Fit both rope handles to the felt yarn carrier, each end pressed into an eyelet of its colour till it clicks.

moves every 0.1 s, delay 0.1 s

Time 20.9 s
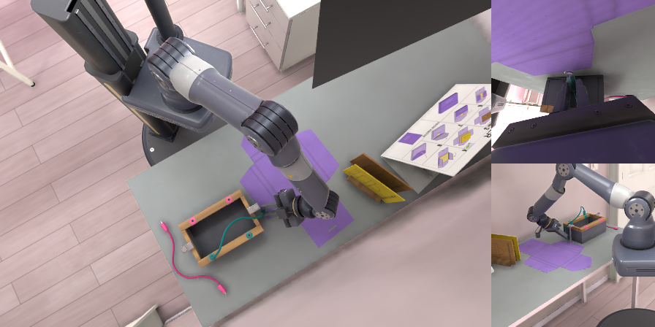C580 R515773257431571491541528413014e512671299

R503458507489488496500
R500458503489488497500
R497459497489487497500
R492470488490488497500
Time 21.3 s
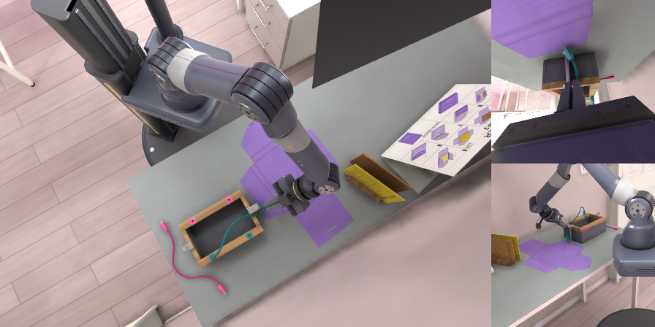C580 R516755259439572466557511419000e507653310

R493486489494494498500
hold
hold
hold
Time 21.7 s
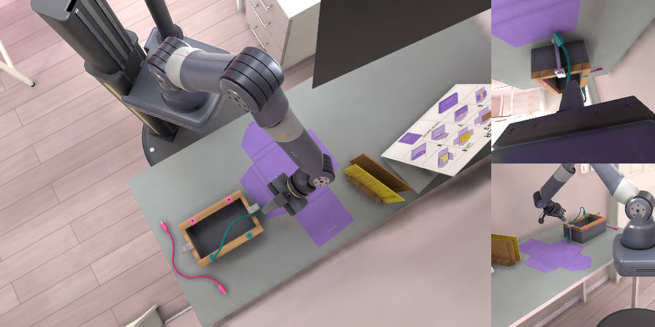C580 R514750256444570456564503423000e502645314

R500503501502501499540
R502507503504501499540
R504513505507503498540
R506520507510504497540
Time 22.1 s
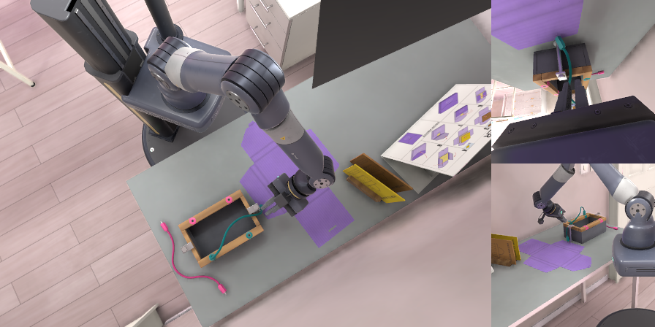C580 R515752257444573460563506422015e503646314

R508525508513505497536
R509528510514506496500
R510529510515507496500
R510529510515506496500
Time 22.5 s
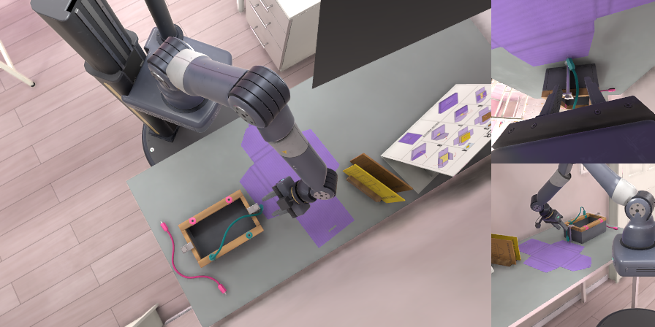C580 R519763260445581480557518420051e506653309

R509526509514505496500
R508522509512505496500
R505516506509504497500
R502510504505502498500
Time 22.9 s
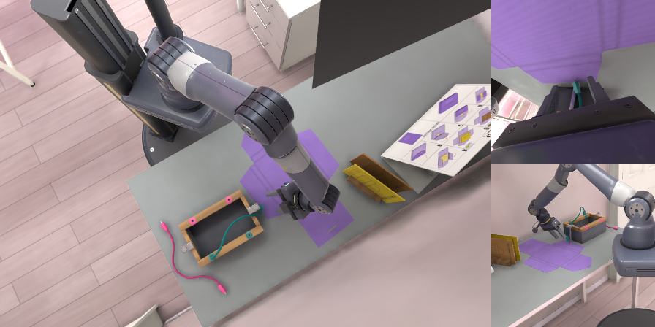C580 R523775264449586502551532421055e509663301

R501504502502501499500
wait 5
R499499500
hold
hold
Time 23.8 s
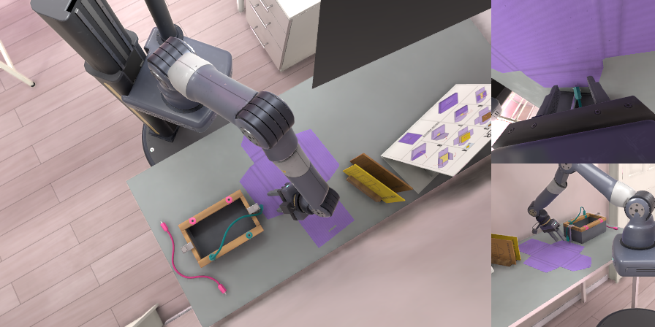C580 R523776265449586504551533421055e509664301

R495500499500500500483
R491501497
R486503494
R483504492500501500500
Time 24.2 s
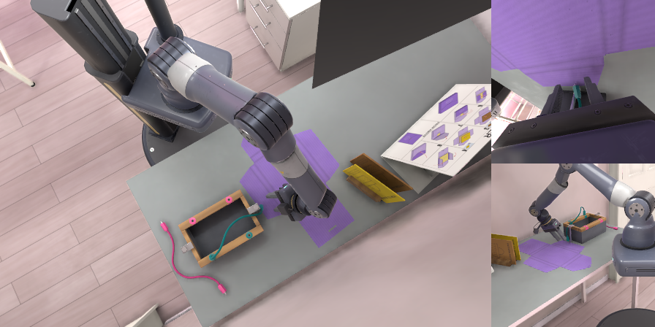C580 R521776264449586504551534421039e509664300

R483504492
R485504493
R487503495
R490502496
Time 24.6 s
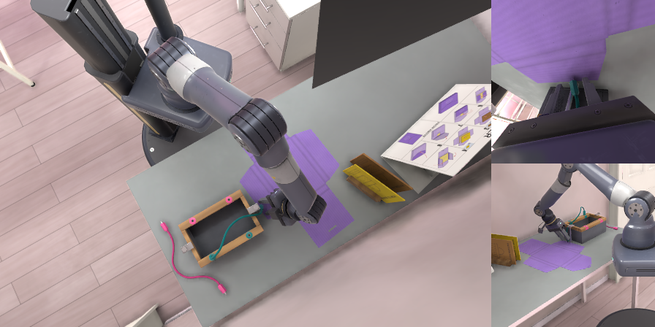C580 R514778260449586504550534420038e506664297

hold
hold
R499499501500500500462
hold
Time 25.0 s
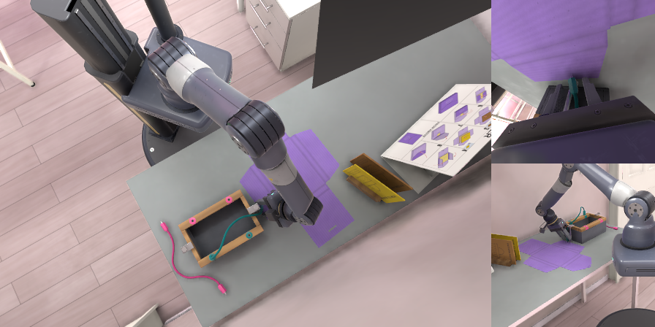C580 R513779259449586504550534420038e505664296

hold
hold
hold
hold
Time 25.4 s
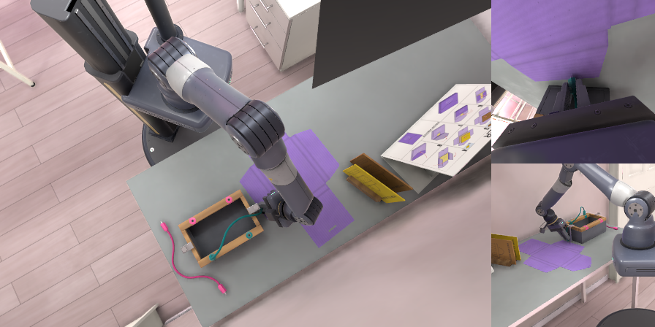C580 R512779259449586504550534420014e505664296

hold
hold
R500495500
R500488501499499500500
R501478503496495499500
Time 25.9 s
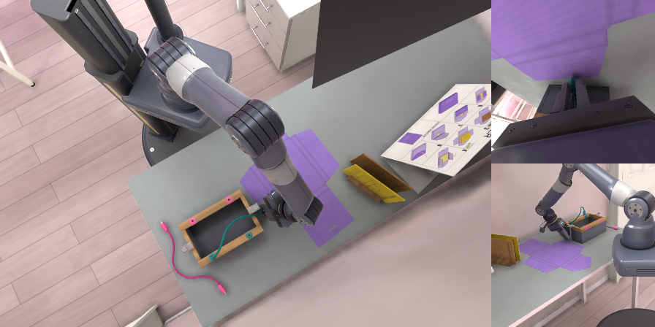C580 R513777259449586504550534420014e505664296

R502470505494491499500
R502463507492488499500
R502460507491487499500
R500457502490486498500
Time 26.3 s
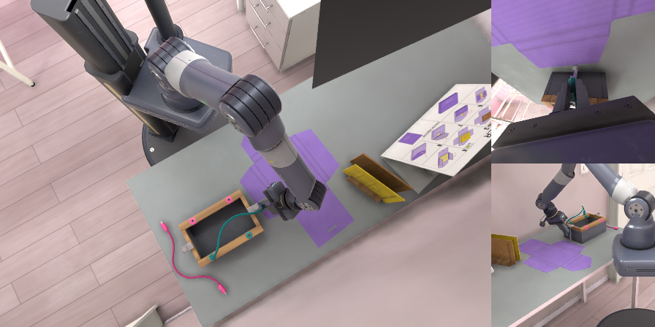C580 R513764261451586488562525425014e502652304

R497459494490486498500
R491469482490486499500
R486482471490487499500
R484495464490487499500
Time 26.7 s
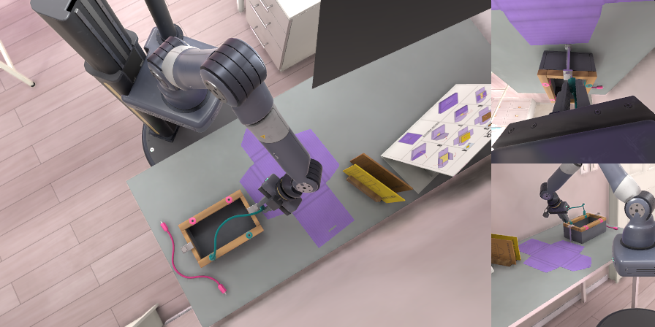C580 R511749257458584466577513437014e494639314

R483503464490486499500
R485507467491487498500
R487507473493489498500
R490505480495492499500
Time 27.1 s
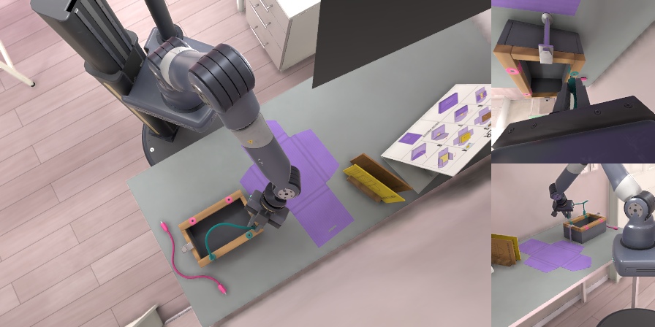C580 R505750242468579448587503452014e489638311

R494503488496495500500
R497501495
hold
hold
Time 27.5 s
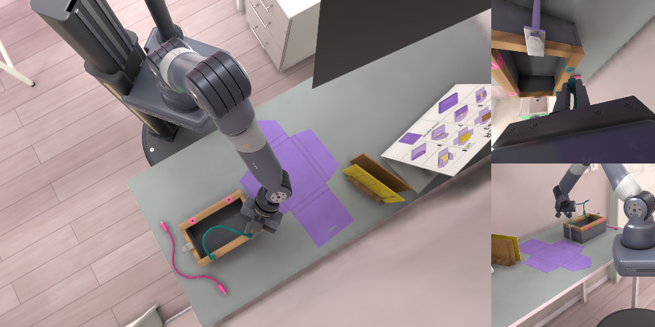C580 R503752237472577442590501457014e487639309

hold
R500503500500500499500
R500506500
R499507500
R499506501
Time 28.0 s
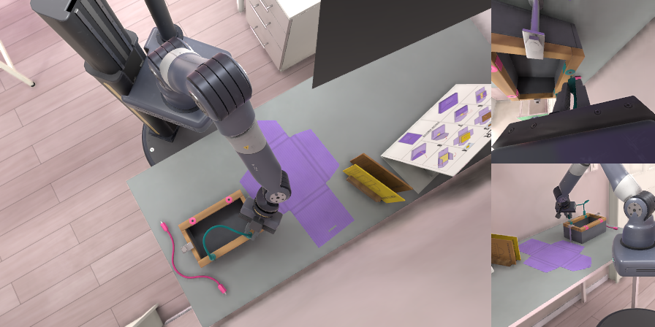C580 R503753237472577442590501457014e488640308

R499507501
R500509501
R500510500
R499513500
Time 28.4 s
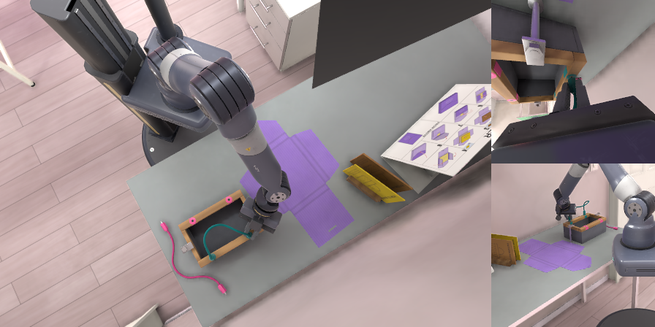C580 R503756237472576442590500457014e489641306

R499516500
R499518500
R499515500
hold
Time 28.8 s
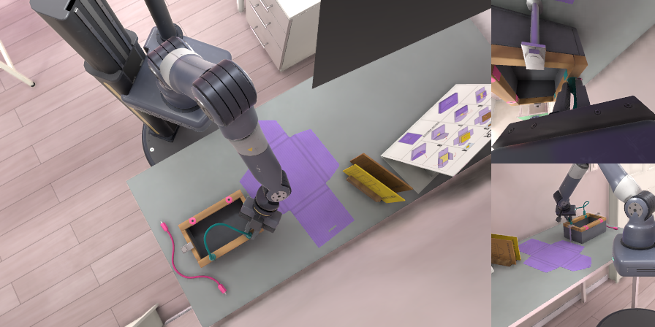C580 R503757237472575441590500457014e490642306

hold
R499511500
R499507500
R499503500
R499499500
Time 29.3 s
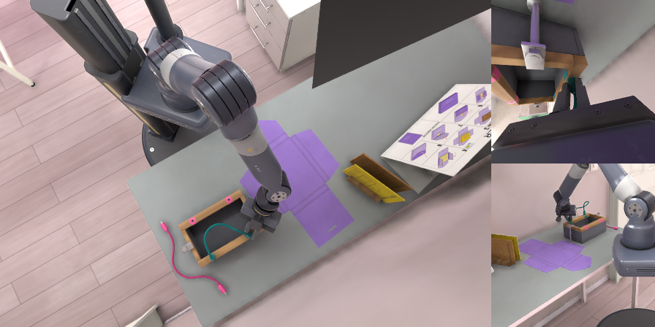C580 R503757237472576441590500457014e490642306

R499498500
hold
hold
R500499500
R500500500499500500522
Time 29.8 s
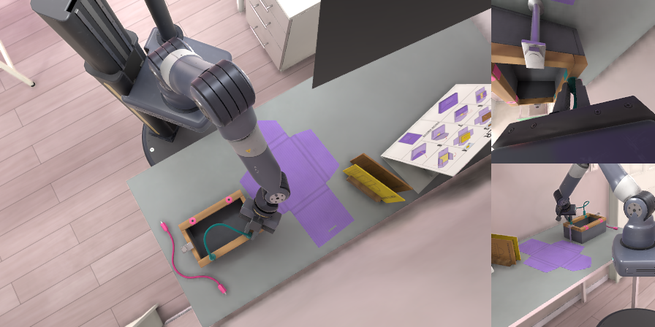C580 R503757237473577443590500457014e489642306

hold
hold
hold
R499500501
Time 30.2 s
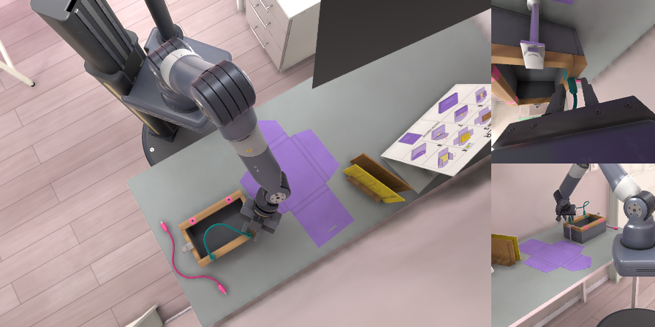C580 R503757237473577442590500457036e489642306

hold
hold
R501496503
R502490506
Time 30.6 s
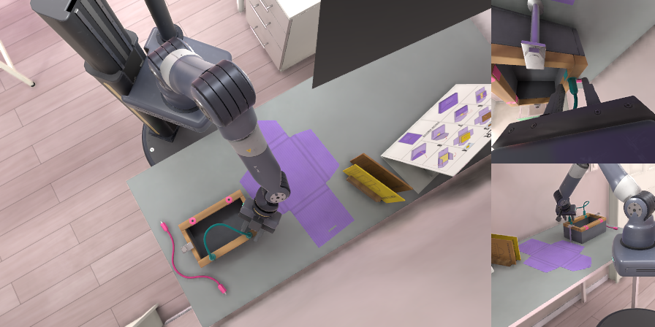C580 R503757237472577442590500457036e489642306

R504481510
R507474514
R508471517
R507472516
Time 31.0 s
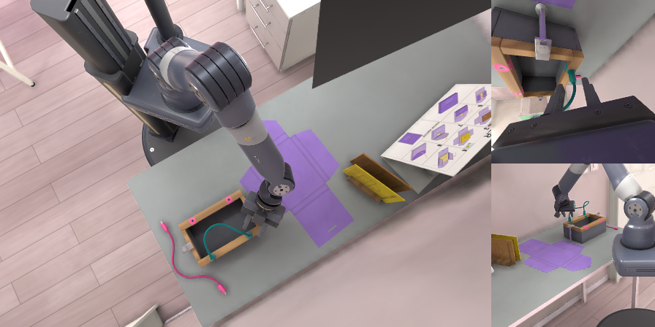C580 R505748242473577442590500457036e487637312

R505479512
R503487507
R501494503
hold
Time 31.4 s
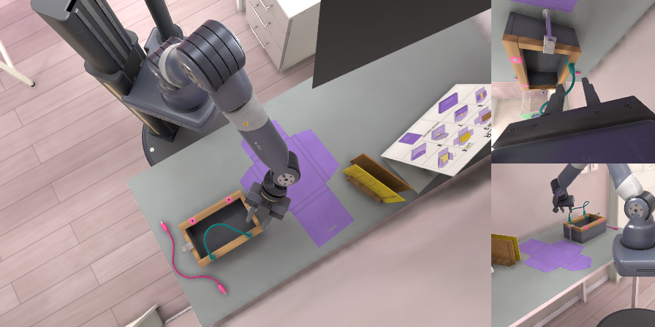C580 R507741246473577442590500457036e484632319

hold
hold
hold
R500497498500502498519
R500493496501505497500
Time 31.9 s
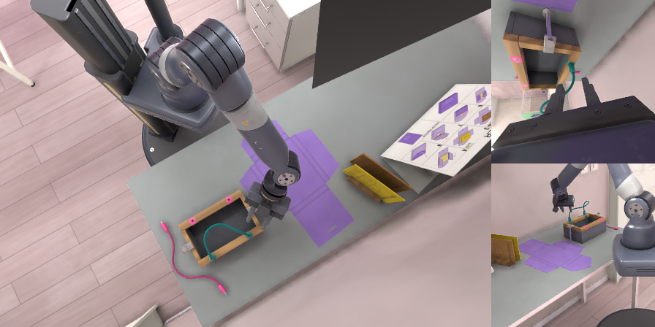C580 R507740246473577442590500457036e484632319

R499487493501508495500
R499484491501511493500
R498481488501514491500
R497480485501515490500
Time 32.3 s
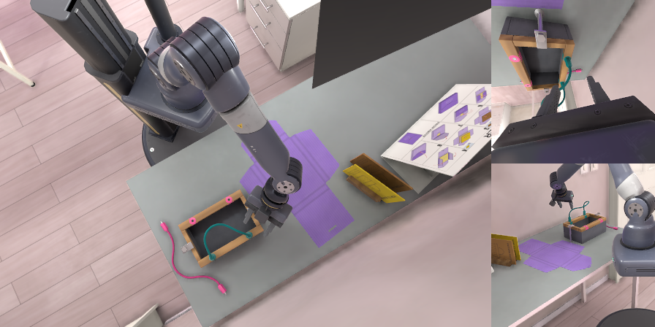C580 R507735243472580447583493445055e482631319

R496481482501516490500
R494485480501515490500
R493489478501515490500
R491493477501516490500
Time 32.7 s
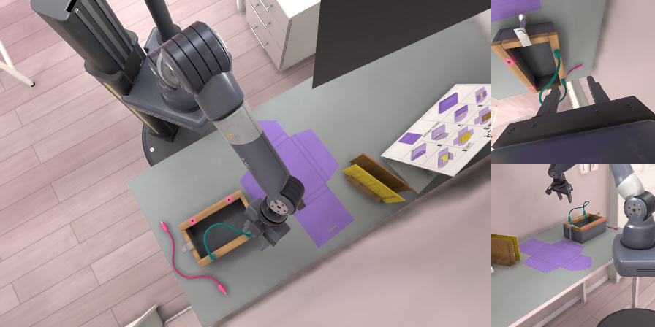C580 R505727235473586455566483427055e478630317

R489499477501516490500
R488504478501516490500
R488509480501515490500
R488512481500515490500
